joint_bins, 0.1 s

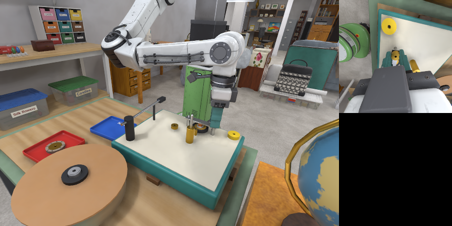R joints -13 57 -83 97 -122 99 165, 513 415 920, 0 0 -100, 87 50 0, 23. Torso joints 509. Base. Camera 982 618 1208, -67 -57 -47, -66 75 4

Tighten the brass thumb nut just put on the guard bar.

128 131 125 128 131 125 110 104 128 128 128 128
